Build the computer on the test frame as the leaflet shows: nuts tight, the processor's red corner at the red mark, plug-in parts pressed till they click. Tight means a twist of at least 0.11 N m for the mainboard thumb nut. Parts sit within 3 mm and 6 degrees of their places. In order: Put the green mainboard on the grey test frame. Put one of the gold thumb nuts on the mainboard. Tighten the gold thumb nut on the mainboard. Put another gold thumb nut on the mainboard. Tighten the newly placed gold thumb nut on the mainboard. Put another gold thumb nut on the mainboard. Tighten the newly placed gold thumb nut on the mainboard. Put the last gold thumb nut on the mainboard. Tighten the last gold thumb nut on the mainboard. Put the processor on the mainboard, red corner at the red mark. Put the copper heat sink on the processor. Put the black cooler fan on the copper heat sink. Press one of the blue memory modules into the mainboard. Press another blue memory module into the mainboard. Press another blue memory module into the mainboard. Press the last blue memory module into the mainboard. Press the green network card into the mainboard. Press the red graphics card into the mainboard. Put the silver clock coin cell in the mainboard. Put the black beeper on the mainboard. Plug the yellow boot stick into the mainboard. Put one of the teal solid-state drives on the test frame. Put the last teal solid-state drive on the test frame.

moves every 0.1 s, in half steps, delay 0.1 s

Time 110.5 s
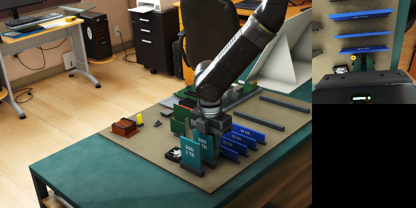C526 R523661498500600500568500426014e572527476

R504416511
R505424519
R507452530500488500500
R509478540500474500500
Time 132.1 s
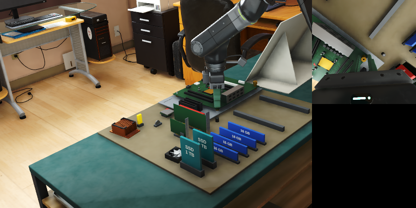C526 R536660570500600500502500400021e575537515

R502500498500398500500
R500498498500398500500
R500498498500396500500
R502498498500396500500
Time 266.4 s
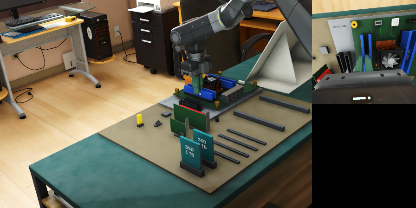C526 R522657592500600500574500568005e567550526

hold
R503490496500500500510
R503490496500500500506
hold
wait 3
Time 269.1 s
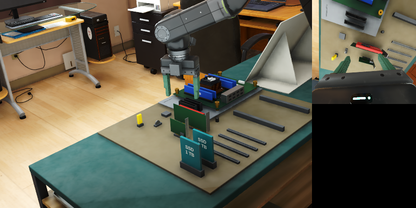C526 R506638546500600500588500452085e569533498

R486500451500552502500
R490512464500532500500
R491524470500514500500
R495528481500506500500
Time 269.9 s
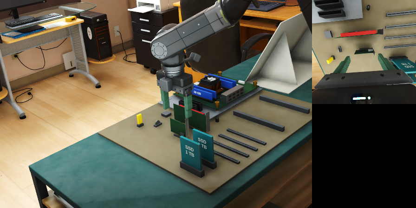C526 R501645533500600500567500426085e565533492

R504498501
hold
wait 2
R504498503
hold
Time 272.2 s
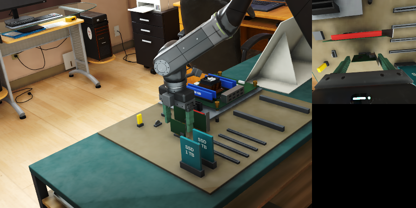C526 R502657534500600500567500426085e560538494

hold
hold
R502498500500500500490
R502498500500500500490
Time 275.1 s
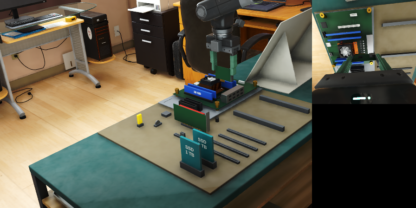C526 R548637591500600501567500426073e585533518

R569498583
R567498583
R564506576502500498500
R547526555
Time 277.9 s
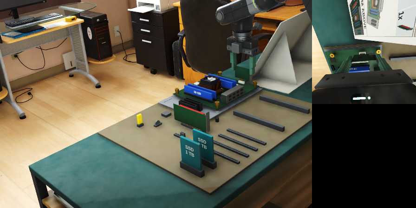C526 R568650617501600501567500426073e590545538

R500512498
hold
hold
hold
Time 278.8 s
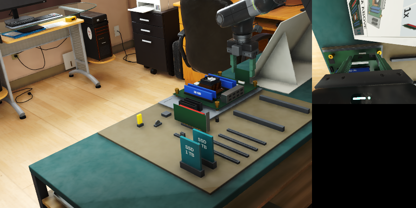C526 R568652617501600501567500426073e589547539

R500518498
R500514498
R500508498
R500502498
R500496498
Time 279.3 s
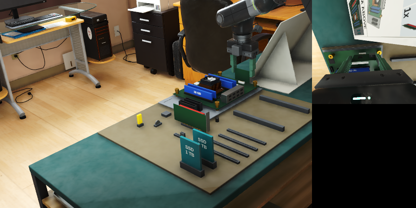C526 R568652617501600501567500426073e589547539

R500494498
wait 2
R500494498500500500510
R500494498500500500509
hold
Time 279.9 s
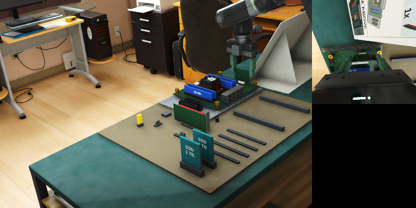C526 R568652617501600501567500426073e589546539

hold
hold
hold
hold
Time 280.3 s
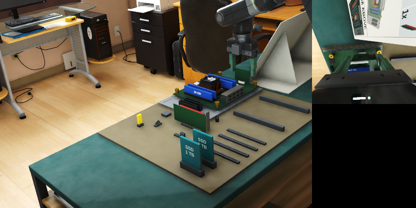C526 R568651617501600501567500426082e590546539

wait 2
R500486498
R500468498
R499440496
R495424491500498500500
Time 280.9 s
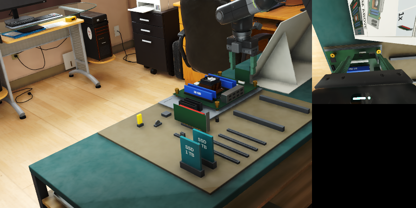C526 R568648617501600501567500426082e590545538

R487436480500492500500
R478462466500482500460
R460484448500466500460
R447498430500454500460
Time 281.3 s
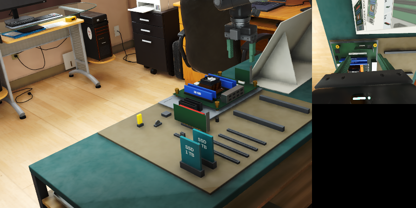C526 R565636613501600501572500431082e591539532

R439504418500448500500
R436504412500444500500
R434504411498444500465
R432504411498444500500
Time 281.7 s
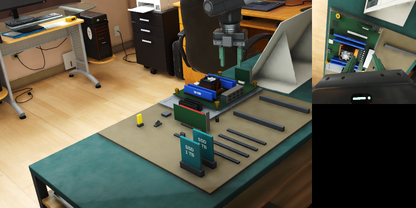C526 R552636596501600502593500464042e587534521

R432506411500444500500
R434506411500446502500
R434506411498446502500
R434504411498444500500
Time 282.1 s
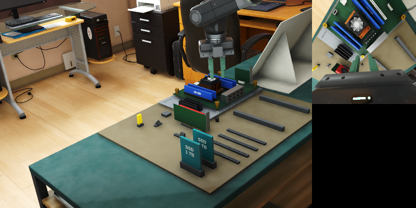C526 R537638577500600502600500506025e582531511

R434506411498444500500
R436506414498446500500
R446506426498450502500
R457506442498456502500
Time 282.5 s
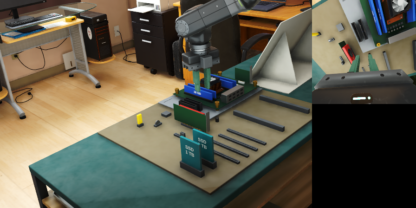C526 R522639557500600501588499547025e576530502

R469514456500470500500
R477526468500484500500
R487532482
R497528493500498502500
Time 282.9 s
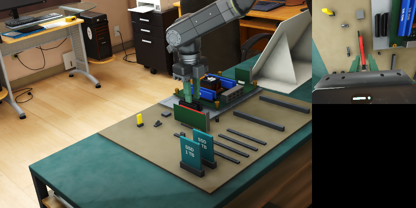C526 R514643547500600500575499567025e572531498

R501516496
hold
hold
hold
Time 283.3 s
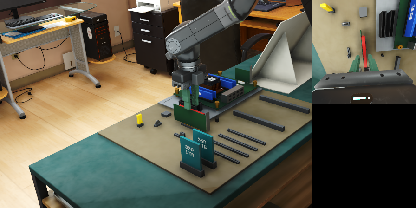C526 R513647546500600500574500567025e570532498

hold
hold
R504498503
hold
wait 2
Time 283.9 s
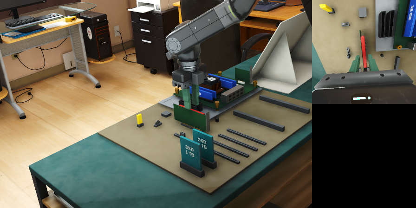C526 R513647546500600500574500567025e570532498

R502510498
R502522498
R502530498
R502532498
R502522500
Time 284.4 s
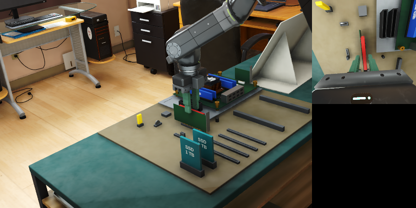C526 R513651546500600500574500567025e568534499

R502510500
hold
hold
R502498498500500500474
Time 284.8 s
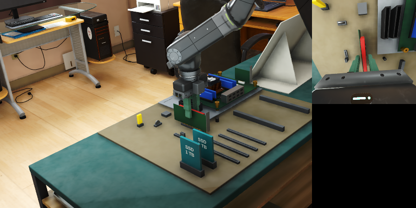C526 R514655546500600500574500567025e567535500

hold
hold
R502498500
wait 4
R502486500
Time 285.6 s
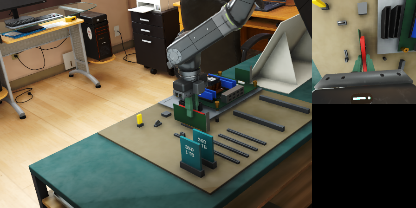C526 R514655546500600500574500567012e567535500

R502472500
R502448500
R504432501
R509426508
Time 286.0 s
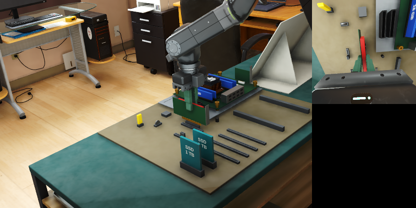C526 R513647546500600500574500567012e569533499

R516432523
R532454548
R545478569
R551492582
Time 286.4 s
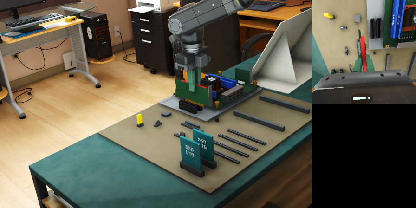C526 R518635554500600500574500567012e576529498

R554496585
R556498587
R556498587
R556498587
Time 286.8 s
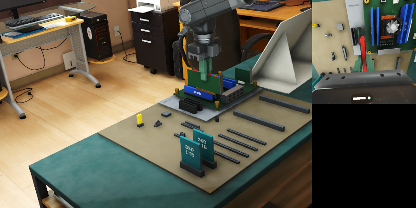C526 R530635573500600500574500567012e579530508

R556498585
R554498585
R554496585
R554498586
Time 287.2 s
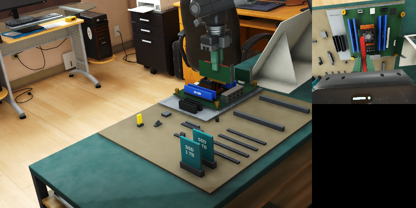C526 R542634592500600500574500567012e582534518

R554498585
R551502580
R547510571
R532530550
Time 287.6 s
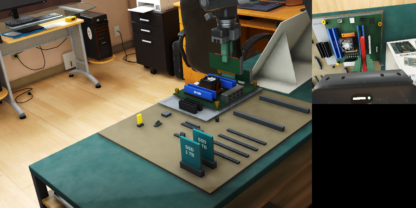C526 R553635611500600500574500567012e586541530

R518548527
R507546509
R502532500
R501512496
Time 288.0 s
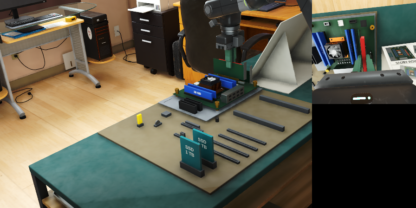C526 R557645617500600500574500567012e586547537

R501502496
hold
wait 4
R499496496
hold
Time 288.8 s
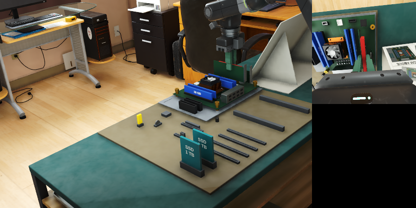C526 R557646617500600500574500567012e585547538

hold
R500498498
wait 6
R501506496
R503514496
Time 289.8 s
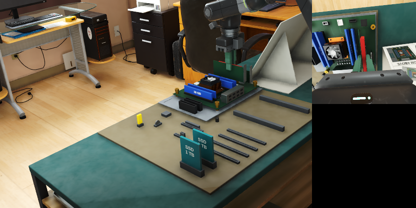C526 R556646617500600500574500567012e585547537

R503516496
R500514498
hold
hold
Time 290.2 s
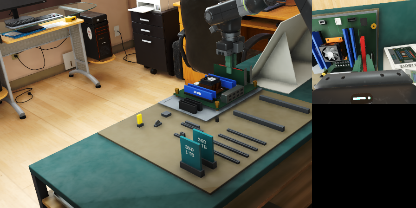C526 R557649616500600500574500567012e585548538

R500506498
R500512498
R500518498
R500522498
R500524498
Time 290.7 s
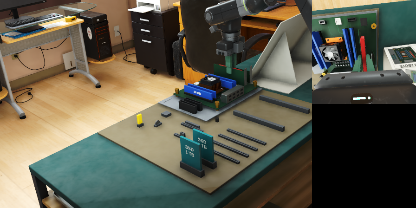C526 R557649616500600500574500567012e585549539

R500520498
R500514498
R500506498
R500498498
R500492498
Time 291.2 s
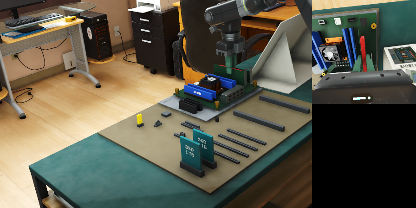C526 R557650616500600500574500567012e584549539

R500490498
hold
hold
R500490498500500500510
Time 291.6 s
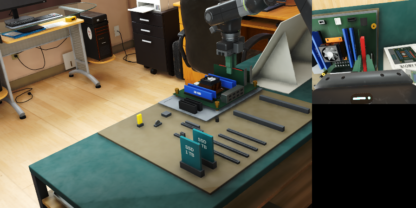C526 R557650616500600500574500567012e585548538

R500490498500500500509
hold
hold
hold
hold
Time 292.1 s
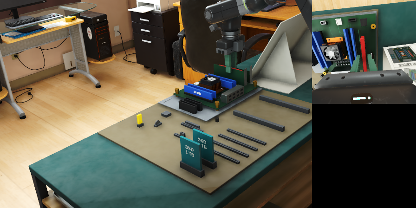C526 R557648616500600501574500567021e585548538

hold
R501500496
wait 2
R500484498
R498468498
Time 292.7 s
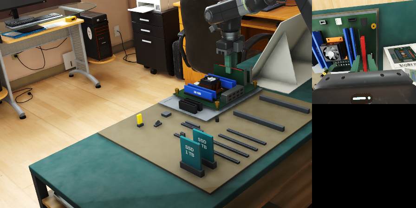C526 R557648616500600500574500567021e585548538

R492452490
R485446483500498500495
R477462478500488500500
R472486475500476500500
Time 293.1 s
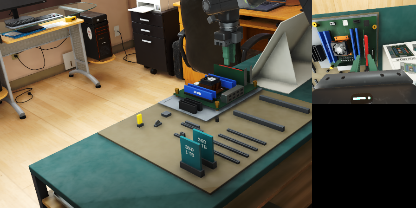C526 R554638614500600500573500569021e586544535

R459502465500468500500
R449506455500464500500
R444510450500464500500
R442512447500464500500
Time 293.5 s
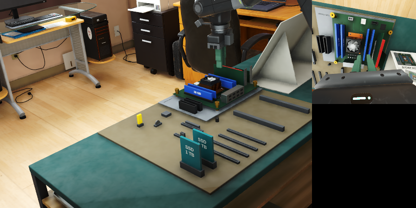C526 R544639606500600500554500584016e582543530

R440512447500462500500
R440510447500462500500
R440510447500462500500
R440512447500462500500
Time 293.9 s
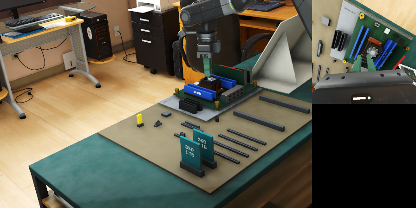C526 R531642595500600500527500596016e576542525

R442512449500464502500
R442512449500464502500
R440510447500462500500
R440510447500462500500
